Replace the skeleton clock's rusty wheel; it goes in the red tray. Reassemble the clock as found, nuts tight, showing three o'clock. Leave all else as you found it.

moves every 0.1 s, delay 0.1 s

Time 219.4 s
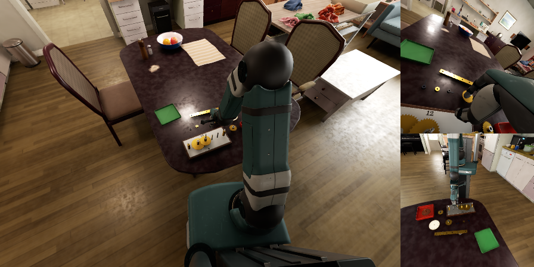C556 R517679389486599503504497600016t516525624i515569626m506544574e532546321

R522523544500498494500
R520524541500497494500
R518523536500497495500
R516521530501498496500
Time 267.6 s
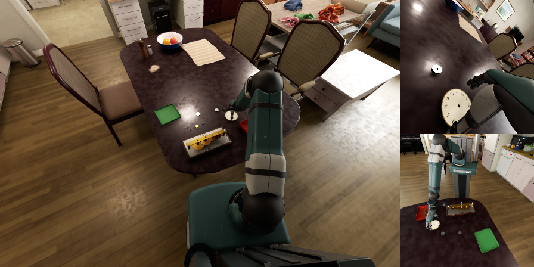C556 R556704426500600501512499599096t515488623i524606624m507606625e549579346

R501503501
hold
hold
R500505500
R500511501
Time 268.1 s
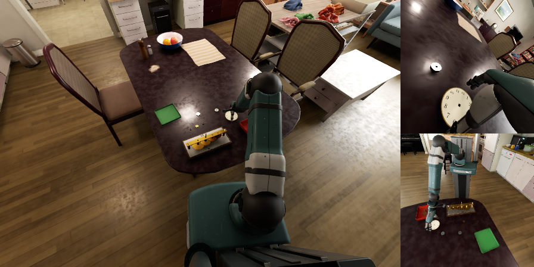C556 R557706427500600502513498599096t515488623i524606624m507606625e550581347

R500512501
R500509501
R500506500
hold
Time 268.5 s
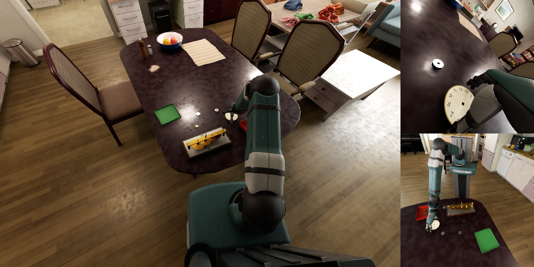C556 R557710427500600502513498599096t515488623i524606624m507606625e550585349

hold
hold
Rt500516501i500488501m500489500
hold
Rt500513501i500488500m500489500
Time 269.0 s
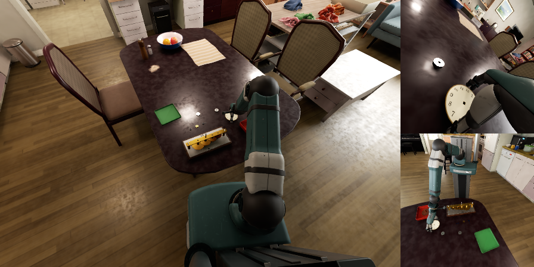C556 R557711427500600502513498599088t515496624i524598626m507600626e550585349

Rt500503501i500499501m500499500
Rt500513502i499495502m500495500
Rt501524501i499490502m500491500
Rt501526500i499488501m500489500
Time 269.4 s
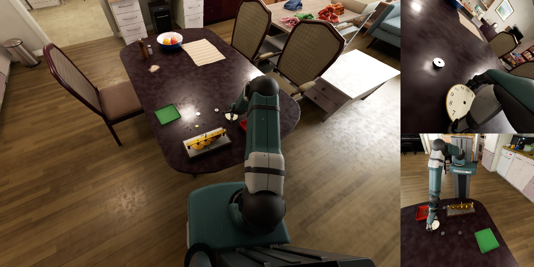C556 R557711427500600502513498599084t515499625i524597626m507598625e550585349

Ri499487501m500488500
R500499500
R500498499
R500494499
R498488498
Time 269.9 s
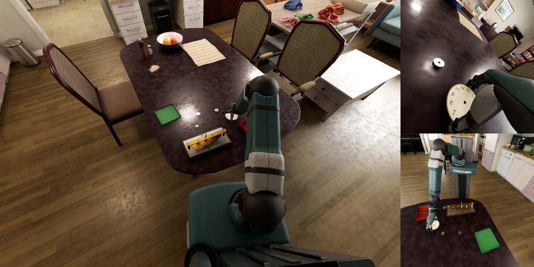C556 R557710427500600502513498599082t515500625i524597626m507597625e550585349

R494481493500499500500
R490476488500498500500
R485473481500497500500
R479472475499496500500
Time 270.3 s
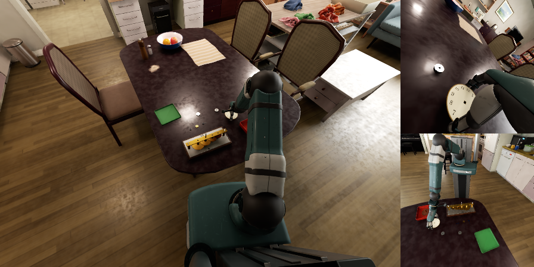C556 R554703424500600503512497599082t515500625i524597626m507597625e549578346

R474472470499495500500
R471473467500495500500
R470475465500494500500
R468477464499494500500
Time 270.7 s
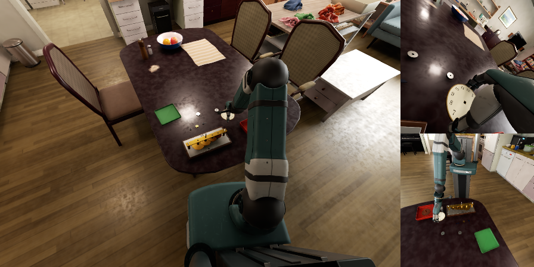C556 R544691412500600503505497600082t515500625i524597626m507597625e544563338

R467479463499493500500
R467481463499493500500
R467483463499492500500
R466484462500492500500
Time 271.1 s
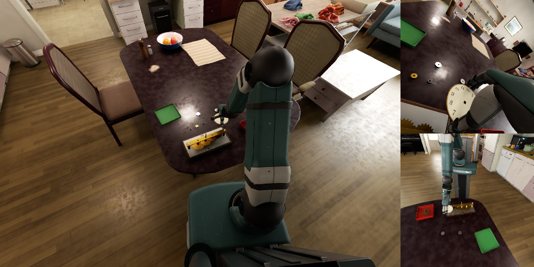C556 R531682397500600503495497600082t516500625i524597626m507597625e537551328

R467487463500492500500
R468490466499492500500
R472495470499492500500
R476499474500493500500
